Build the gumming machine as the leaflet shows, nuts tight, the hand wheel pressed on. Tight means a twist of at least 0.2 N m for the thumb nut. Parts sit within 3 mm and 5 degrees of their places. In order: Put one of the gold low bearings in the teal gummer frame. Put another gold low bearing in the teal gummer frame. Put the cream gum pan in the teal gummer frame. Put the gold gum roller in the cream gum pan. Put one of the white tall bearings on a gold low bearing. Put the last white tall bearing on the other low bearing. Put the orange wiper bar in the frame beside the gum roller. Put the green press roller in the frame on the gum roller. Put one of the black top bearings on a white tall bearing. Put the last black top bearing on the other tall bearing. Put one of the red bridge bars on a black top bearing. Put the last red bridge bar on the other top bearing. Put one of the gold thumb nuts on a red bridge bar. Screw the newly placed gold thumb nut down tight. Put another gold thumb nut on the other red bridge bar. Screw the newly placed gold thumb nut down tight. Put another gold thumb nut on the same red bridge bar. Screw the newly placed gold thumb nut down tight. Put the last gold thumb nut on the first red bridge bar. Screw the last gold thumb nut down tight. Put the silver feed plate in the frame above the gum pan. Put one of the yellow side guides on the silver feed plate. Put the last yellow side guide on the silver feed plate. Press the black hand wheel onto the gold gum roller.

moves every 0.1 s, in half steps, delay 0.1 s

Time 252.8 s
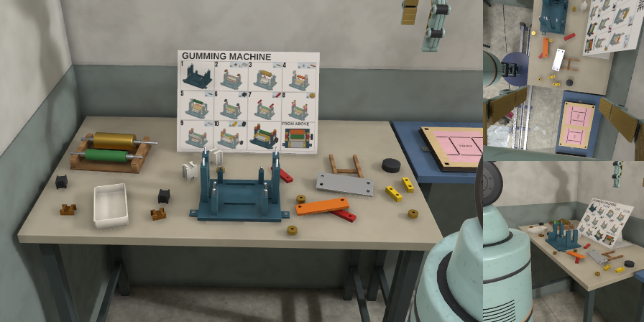C533 R606600540500600500502500600176e601445446

hold
B505500500
B517500500
B532500500
B542500500
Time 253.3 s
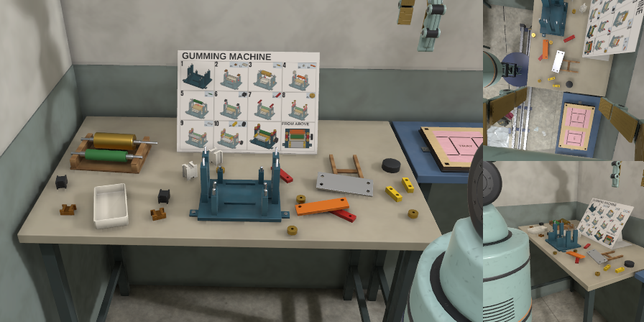C533 R601600541499600500502500600176e599445446

B543500500
B536500500
B522500500
hold
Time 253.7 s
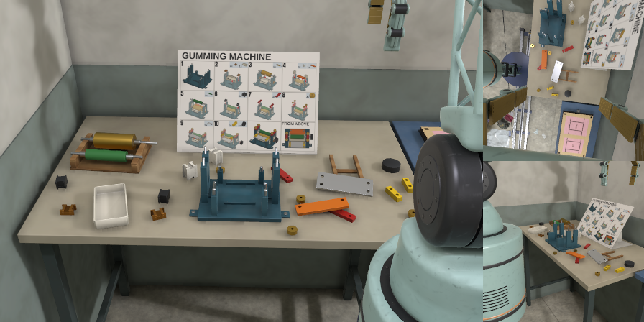C533 R583600541500600500502500600176e581445446

hold
hold
hold
hold
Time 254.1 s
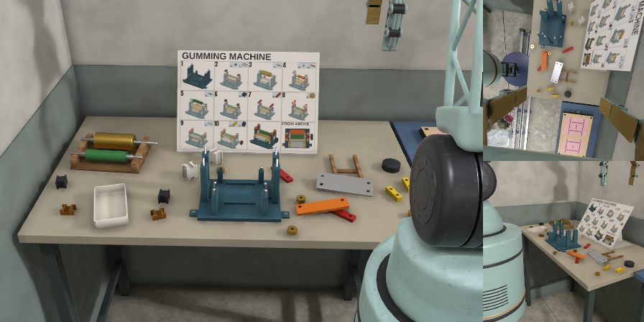C533 R583600541500600500502500600176e579445446

R494500499
R482500496500500500492
R455500490
R427500484500500500484
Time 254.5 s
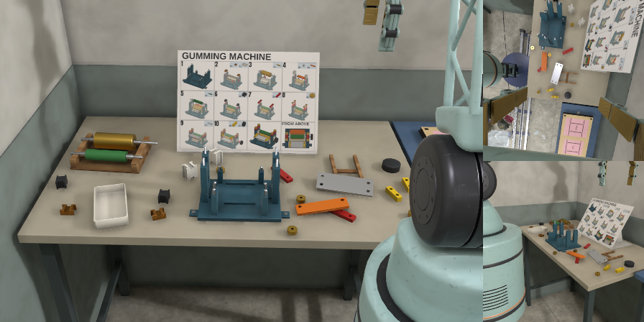C533 R581600540500600500502500600169e578445446

R400500477
R382500474500500500489
R374500473
R372500473500498502488
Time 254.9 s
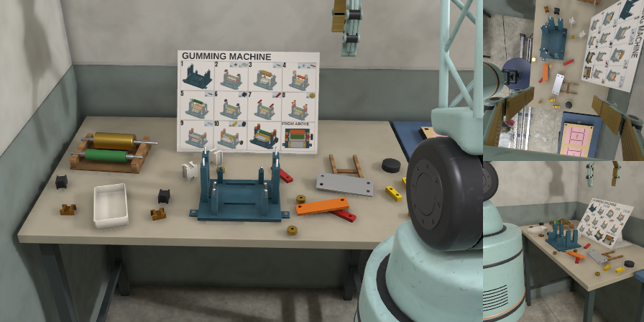C533 R557600535502600501502499600148e569444443

R374500473
R372500471498500506488
R372500471498500506500
R372500473499498506489
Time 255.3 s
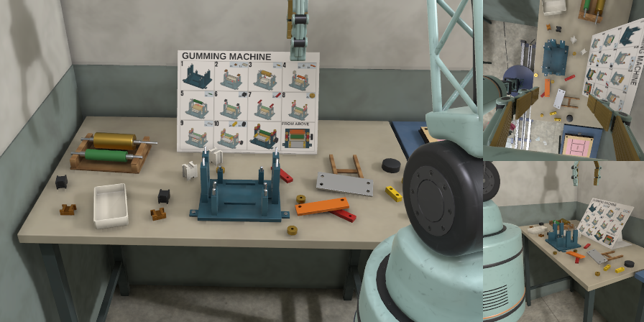C533 R529600529502600500502499600128e557444440

R372498473
R374500473498500506489
R372502473
R372506473498500506488
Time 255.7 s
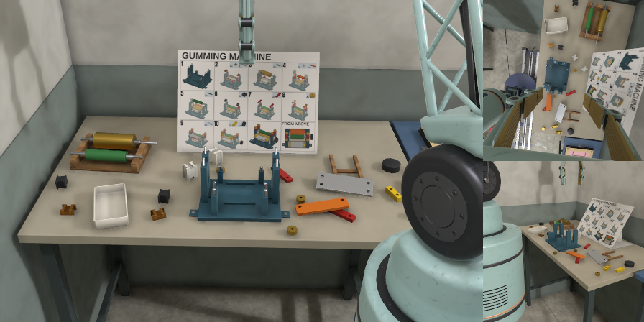C533 R501600523502600500502500600108e545445439

R372520471
R372540473499498506488
R372568475
R372588473500500504489
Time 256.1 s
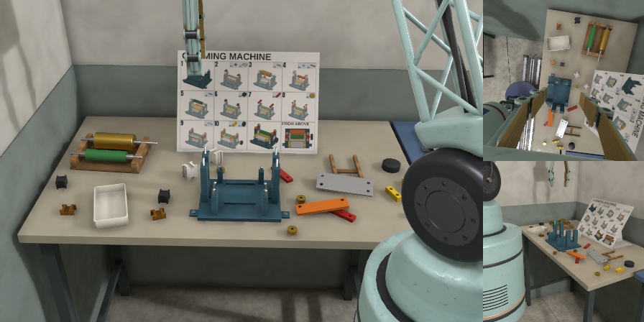C533 R473606517502600500501500600087e530450441

R372604473
R370608473499500506489
R372608473
R372608475501498506489
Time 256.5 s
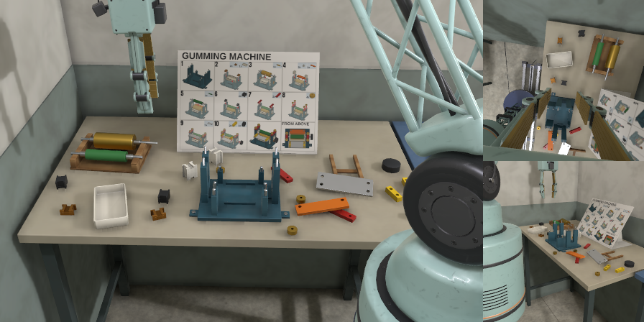C533 R445629511503600500501500600067e507463448

R372610473
R372610473501500508488
R372610473
R378610474501500506492
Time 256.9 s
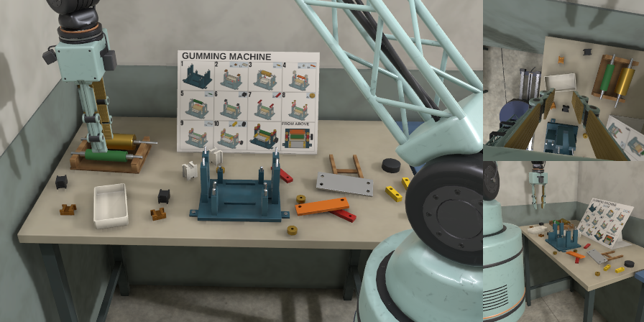C533 R417652505503600500501500600046e483482453

R393610479
R415606485
R447592489
R472574496
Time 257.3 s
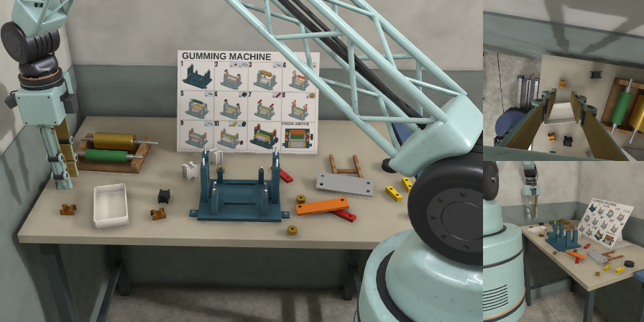C533 R395676501503600500501500600040e463505454

R490544499
R498522502
R502508502
hold
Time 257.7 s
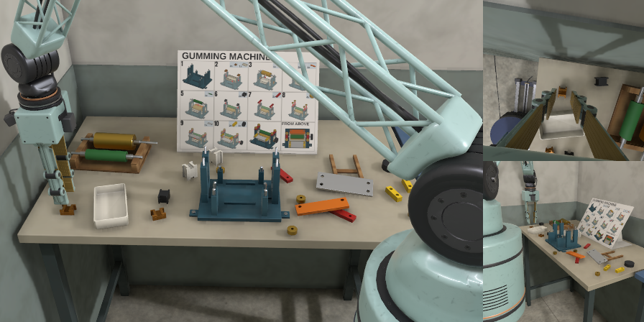C533 R393684500501600500501500600040e458512456

hold
hold
R500504500
R500510500
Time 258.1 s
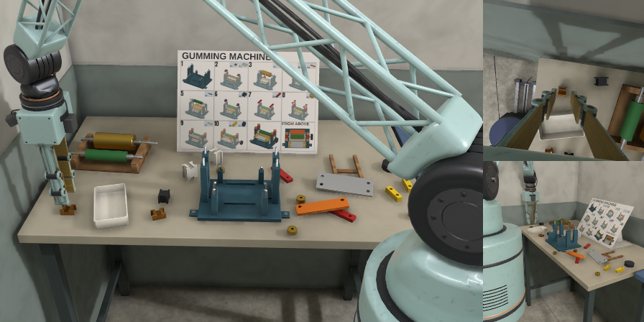C533 R393685500500600500501500600040e458512456

R500522498
R502534498500498502500
R502540496
R502538498
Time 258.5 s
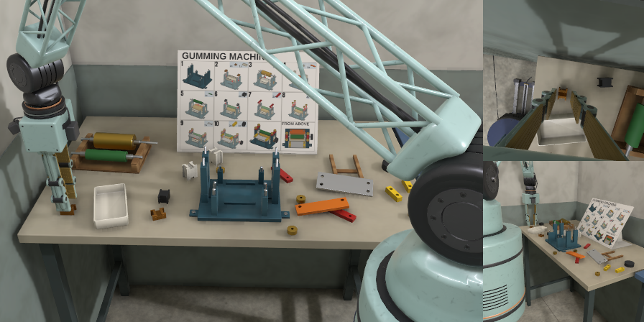C533 R394690500500600500500500600040e457515457

R500526498
R500514498500500500475
hold
hold
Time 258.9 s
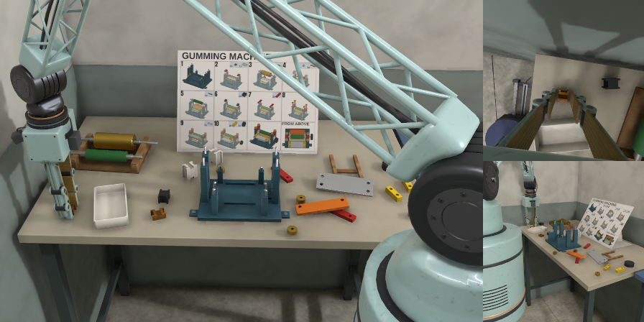C533 R394695499500600500500500600033e455519458

hold
hold
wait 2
R500494500
R506484502500496500500
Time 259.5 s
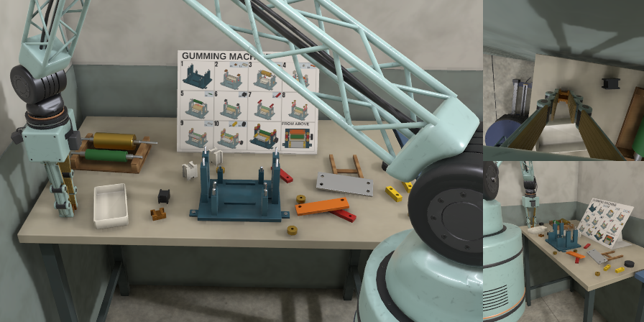C533 R394695499500600500500500600024e455519458

R522462506500488500500
R544438508498478500500
R575412514498462500500
R603398521498448498500
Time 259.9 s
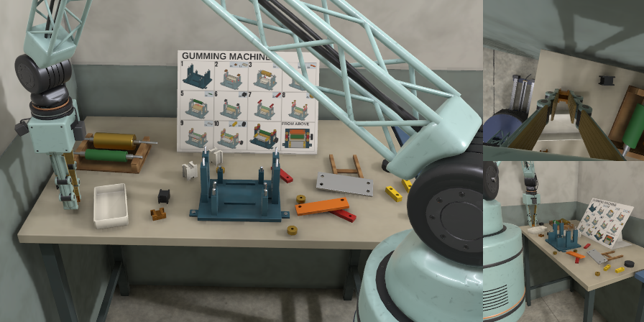C533 R398687500499600501490499600024e460511458

R620392524498440496500
R628398527499436494500
R628416527499436494500
R624436525499436494500
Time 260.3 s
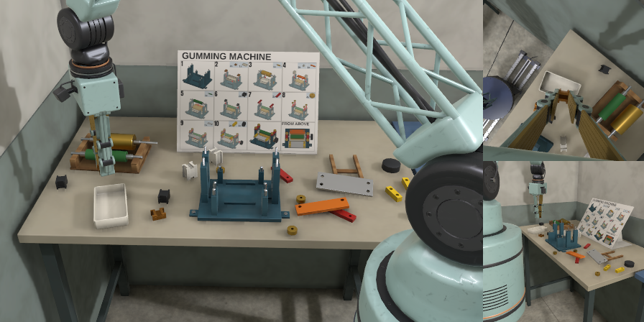C533 R423665506497600501448498585024e481487458

R622462524499436494500
R624484525499438494500
R622496526499438494500
R620498524501438494500
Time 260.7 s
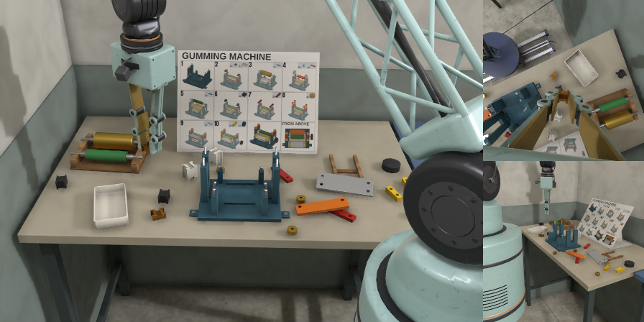C533 R450655511498600500414498551024e500475460

R611500521501444494500
R595504520500452496500
R565518514500466496500
R536534507500482496500
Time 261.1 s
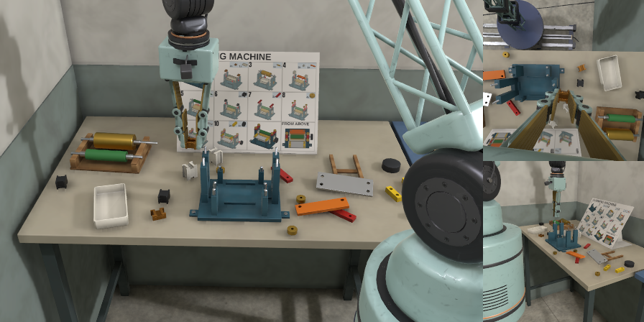C533 R474655516498600500401498510024e513471465

R512540503500492496500
R504534500
R500522500
R500512502
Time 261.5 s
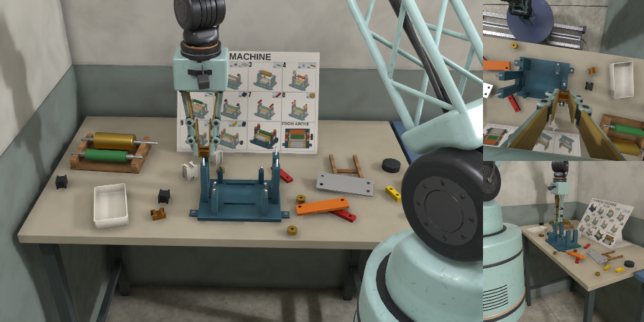C533 R479663516500600499400500502024e512475470

R500504500
R500502500
hold
hold
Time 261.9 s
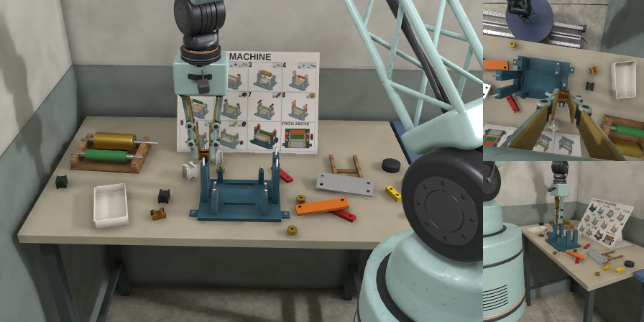C533 R479664517500600499400500502024e511476471

hold
R500502496
R501504494
R500506496
hold
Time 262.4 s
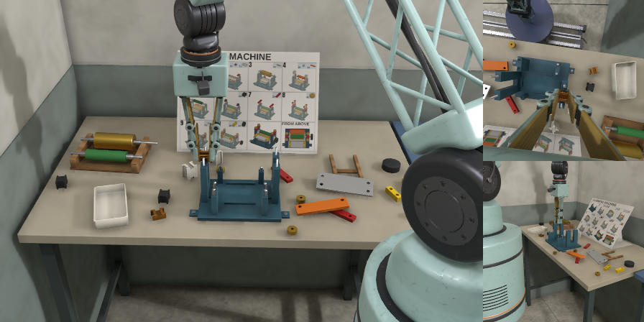C533 R479665516500600500400500502024e511476471

R500504502
hold
R502502504
R502504504
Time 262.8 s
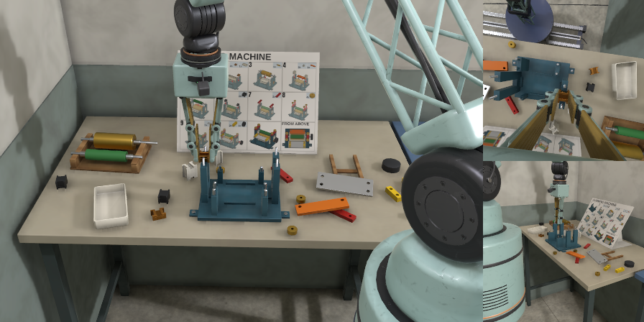C533 R479665516500600499400500502024e511477471

R500504500
R500504500
hold
R500500500
